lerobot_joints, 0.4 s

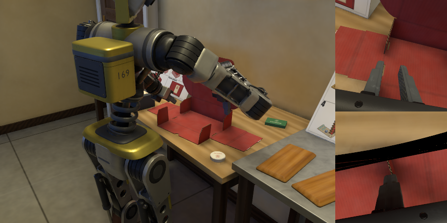R joints 45 31 -59 99 42 -92 57, 468 -138 887, 22 -2 -97, -6 -100 0, 0. L joints 76 32 -125 132 5 -88 117, 372 103 910, 74 -6 -67, -7 -100 0, 27. Torso joints 484. Base. Camera -639 -742 1461, 69 59 -42, 65 -76 -1
{"right_j1.pos": 44.9, "right_j2.pos": 30.8, "right_j3.pos": -58.9, "right_j4.pos": 99.1, "right_j5.pos": 42.3, "right_j6.pos": -91.8, "right_j7.pos": 57.4, "right_grip.pos": 0, "left_j1.pos": 76.2, "left_j2.pos": 32.0, "left_j3.pos": -125.4, "left_j4.pos": 131.9, "left_j5.pos": 5.0, "left_j6.pos": -88.0, "left_j7.pos": 117.2, "left_grip.pos": 24, "t1.pos": 484.4, "forward.pos": 0.0, "left.pos": 0.0, "turn_left.pos": 0.0}

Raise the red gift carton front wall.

{"right_j1.pos": 44.6, "right_j2.pos": 30.6, "right_j3.pos": -59.2, "right_j4.pos": 98.1, "right_j5.pos": 41.8, "right_j6.pos": -90.7, "right_j7.pos": 57.0, "right_grip.pos": 0, "left_j1.pos": 59.5, "left_j2.pos": 33.3, "left_j3.pos": -129.2, "left_j4.pos": 124.6, "left_j5.pos": -24.3, "left_j6.pos": -95.4, "left_j7.pos": 119.5, "left_grip.pos": 20, "t1.pos": 484.7, "forward.pos": 0.0, "left.pos": 0.0, "turn_left.pos": 0.0}
